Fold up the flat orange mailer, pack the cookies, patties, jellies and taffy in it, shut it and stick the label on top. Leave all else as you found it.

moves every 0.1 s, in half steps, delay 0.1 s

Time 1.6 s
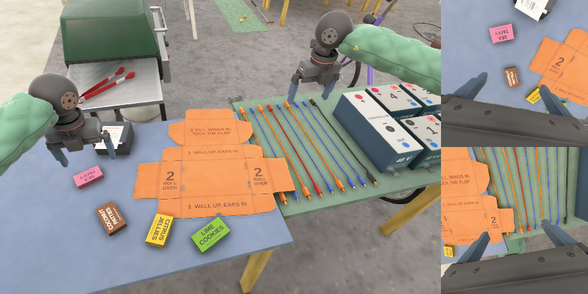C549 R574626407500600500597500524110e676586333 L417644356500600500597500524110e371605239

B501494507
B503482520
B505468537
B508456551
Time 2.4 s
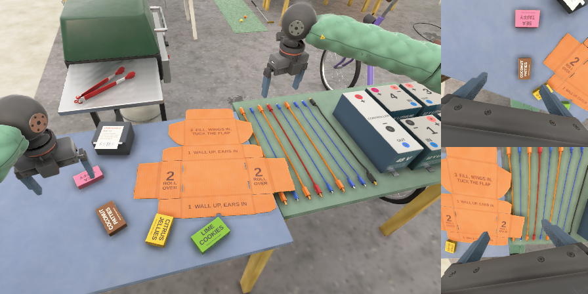C549 R551626418500600500590500544110e668587363 L408643335500600500590500544110e386605214

B508455553
B505468537
B503481521
hold
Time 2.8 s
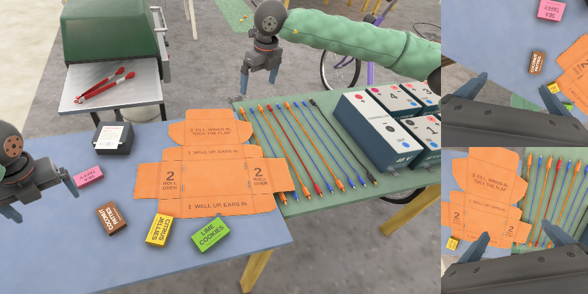C549 R535626422500600500583500556110e657586386 L405643320500600500583500556110e401605195

hold
hold
hold
hold
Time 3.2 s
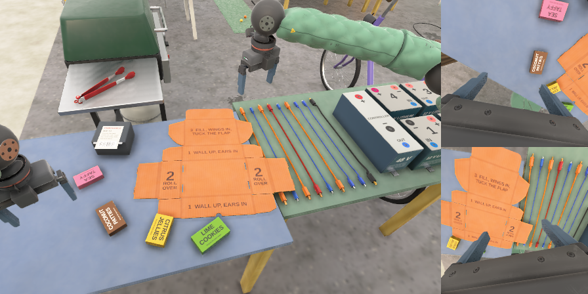C549 R534625421500600500583500556110e656586388 L404644319500600500583500556110e402605193

R504504497500502500500 L508496502500502500460
R492534473500512500500 L526502503500516500460
R481566447500524500500 L545508506500530500460
R476584435500530500500 L557512508500538500460
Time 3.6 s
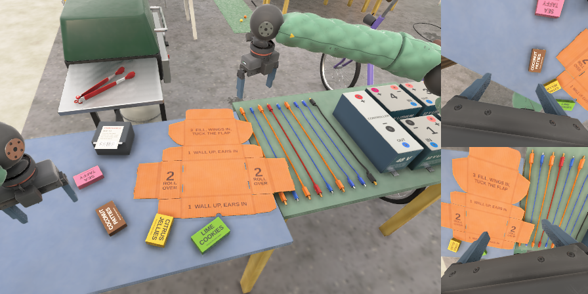C549 R533630418501600500586500551110e656587388 L407644320500600500587500550085e402605194

R476586435499532502500e479530509 L558512511500538500460
R475586434499532502500 L557512508500538500460
R474588431499534502500 L559512509500540500465
R475586434500532500500 L559512509500540500500e502506530
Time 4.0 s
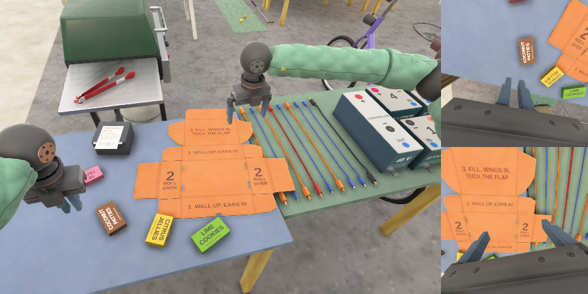C549 R527649404500600500595500530110e654593389 L419648322500600500597500524005e402607197

R478588440500528500500 L559512509500538500500e502502533
R482594449499524502500 L557510508500538500500
R487600461501518503500 L557512508500540500500
R494604478500510500500e473550508 L556512510500538500500
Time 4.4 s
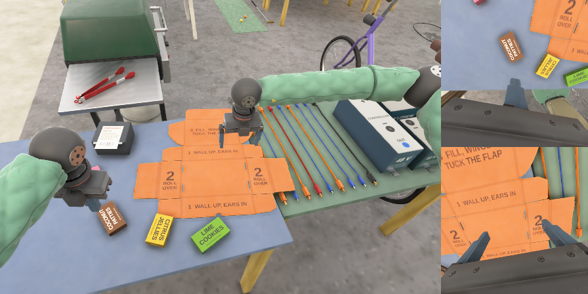C549 R522669393500600500599500510110e649599391 L430651324500600500600500496000e402607201

R499604490500504500500e474546506 L558512511500538500500
R501590498 L558510511500538500500
R503570499 L559512509500540500500
R503546499 L560510508500540500500
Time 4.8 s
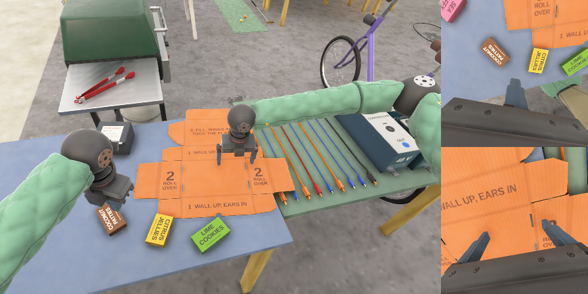C549 R522689391500600500600500507110e646608392 L441654327500600500595500468000e403608206

R503528499 L559512509500538500500e506504540
R501518498 L557512508500538500500
R500524500 L556512510500538500500
L558514511500540500500
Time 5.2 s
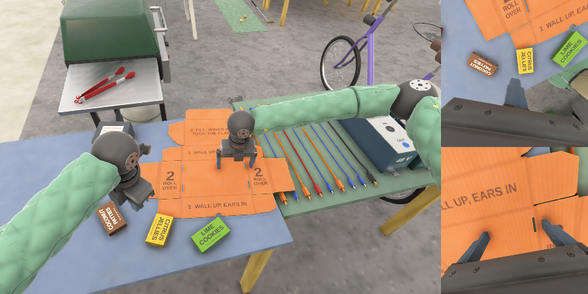C549 R522693391500600501600500507110e646611392 L453657328499600500582500443000e403609212

L555514512500538500500
R503524499 L557514513501540498500
L555514512501538498500
L556514510500540500500e512506545
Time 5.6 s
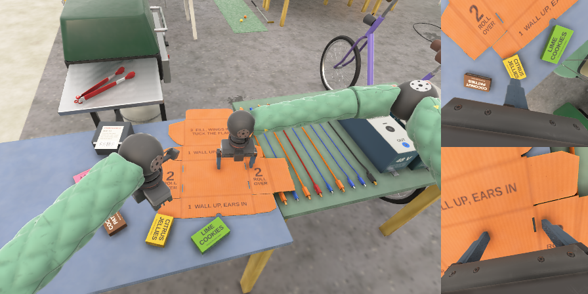C549 R522693391500600500600500507110e645612392 L465660331500600500563500422000e405611219

L559512509500540500500
L559512509500540500500
L556514510500538500500
L554520509500538500500
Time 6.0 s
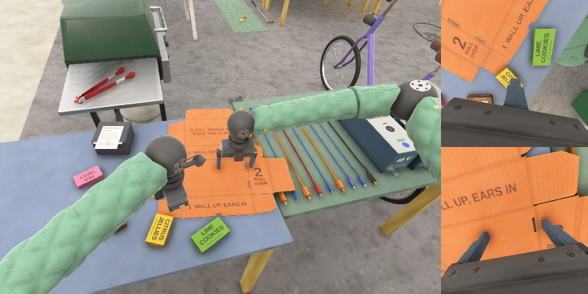C549 R522693391500600500600500507110e645612392 L476664333500600500539500408000e407612227

L556528510500538500500
L553550508500536500500e514526542
L544572508500530500500e513534539
L528590504500518500500e508548523
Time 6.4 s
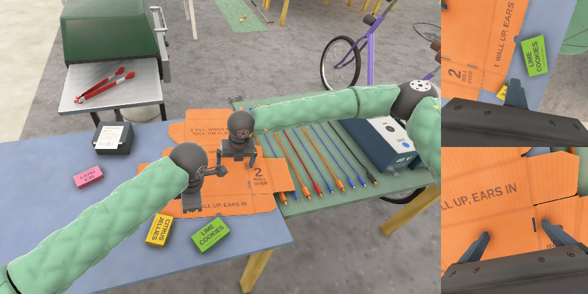C549 R522693391500600500600500507110e645612392 L487672335500600500513500401000e409616235

L511590501e505548512
L501562498e503536504
L499530497500500500500
hold
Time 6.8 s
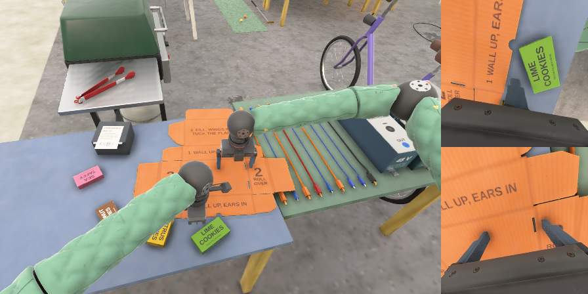C549 R522693391500600500600500507110e645612392 L490688335500600500508500400000e410624238

hold
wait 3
L500496500
L501494498
hold
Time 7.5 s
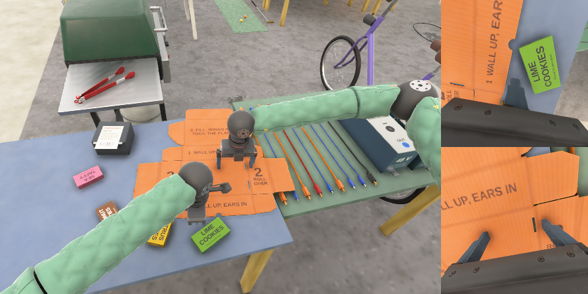C549 R522693391500600500600500507110e645612392 L489688335500600500508500400000e410624238

hold
L500498500
L500502500
L502518501
L502532501
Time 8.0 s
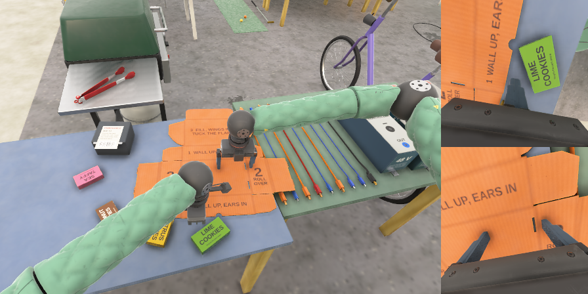C549 R522693391500600500600500507110e645612392 L489688335500600500508500400000e410624238

R500522500 L503532504
L502518505
L500506513
L499500518
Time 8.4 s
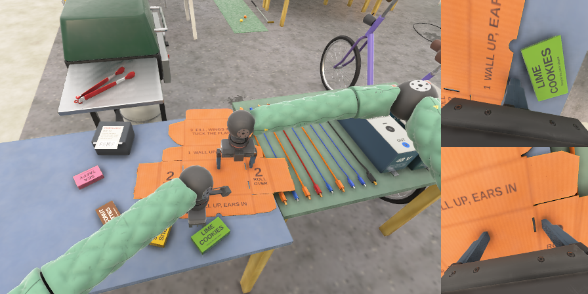C549 R522693391500600500600500507110e645612392 L490694336500600500508500400000e411627239

L500492513
L501484510
L501476510503500499500
R502522496 L503468511
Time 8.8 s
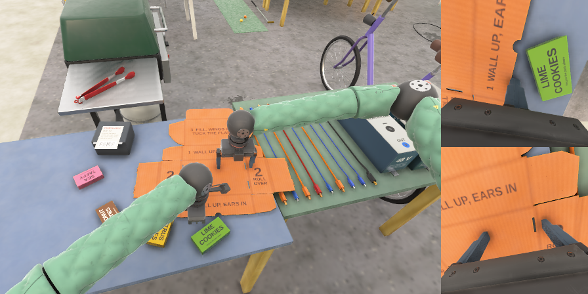C549 R522693391500600500600500507110e645612392 L489693338499600499508499400000e412627241

L504462514
R502522496 L504460518
L503458524e507482517
L503460529e509482521
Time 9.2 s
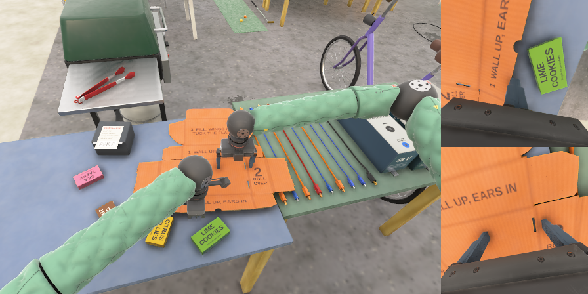C549 R522693391500600501600500507110e645612392 L489687340499600499508499400000e412624242

L503462536e508484523
L502470538
L503476540
L502480547
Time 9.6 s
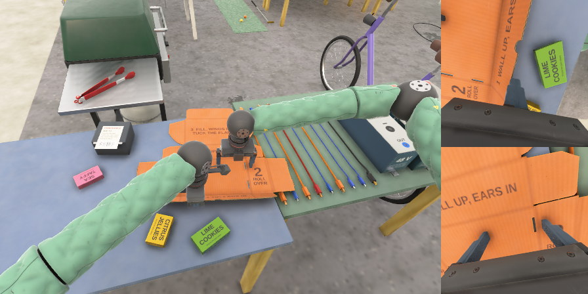C549 R522693392500600501600500506110e645612392 L488680345499600499508499400000e413620245

L502494551
L501508557
L500522562
L498528563
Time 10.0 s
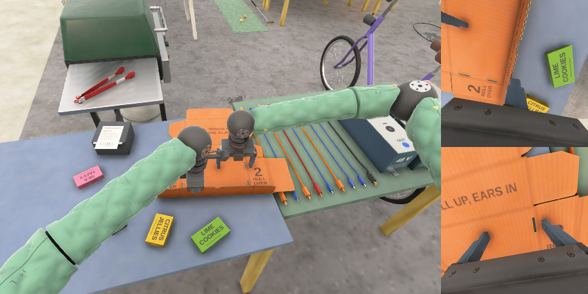C549 R522693392500600501600500506110e645612392 L488677355499600500508500400000e417619252

L495530559e526520544
L497542551e525518541
L497554539e521530532
L497560526e518538526
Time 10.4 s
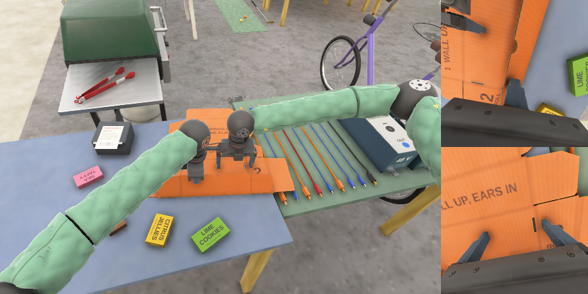C549 R522693392500600500600500506110e645611392 L487683368500600500508500400000e421622260

L499550515
L497536505
L500502488
L502468467
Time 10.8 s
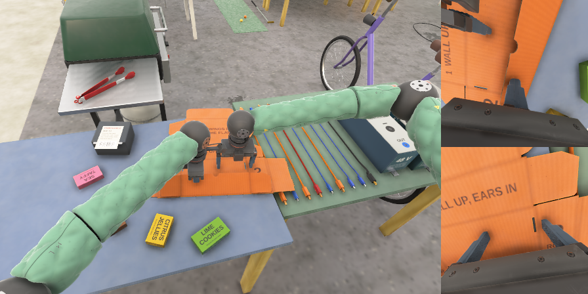C549 R522693392500600501600500506110e645612392 L487687370500600500508500400000e423624263

L503454440
L505452423500498500500e474478456
L501470428500484500500
L494488440500470500500
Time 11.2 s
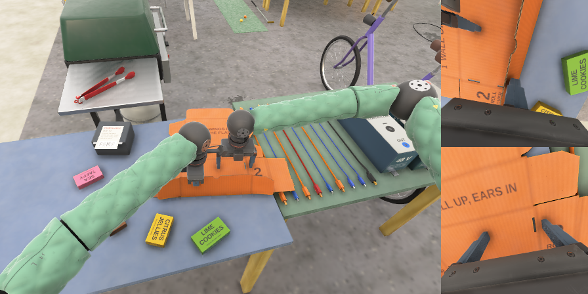C549 R522693392500600500600500506110e645612392 L488680361500600500508500400000e418621256

L489500449498464499500
L488502455498462499500
L483502464500462500500
L482504470500462500500
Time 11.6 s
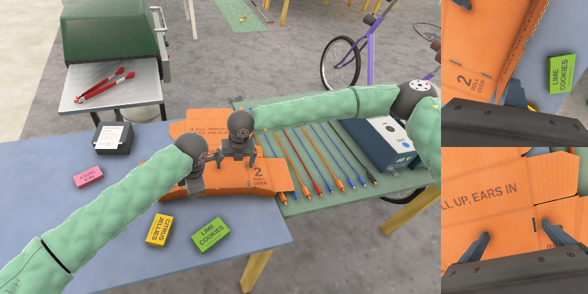C549 R522693392500600500600500506110e645612392 L486679350500600500531500405000e414620247

L478506477500462500500e490506476
L477506483500462500500e491504479
L474506488500462500500e494504485
L474508490498464499500
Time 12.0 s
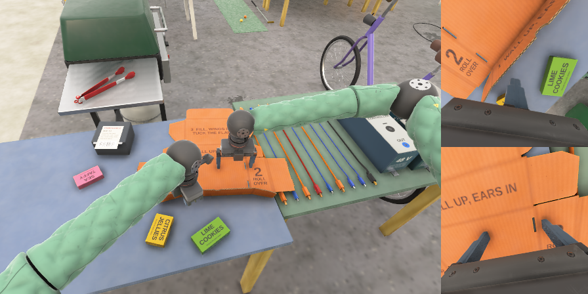C549 R522693392500600500600500506110e645611392 L481680345500600500556501417000e411620241

L472502494500464500500
L472504494500462500500
L473506495500462500500
L473506495500462500500
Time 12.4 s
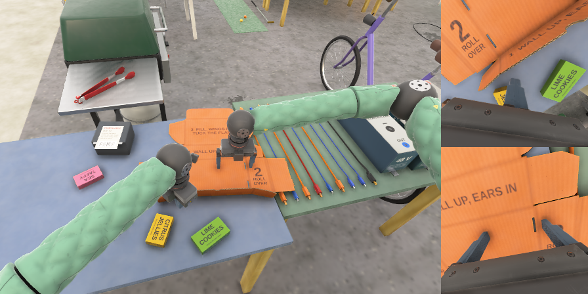C549 R522693392500600500600500506110e645612392 L476682344500600500576500435000e410622236

L473506495500462500500
L472506494500462500500e497506489
L472506494500464500500e497504489
L475504496500468500500e498506492
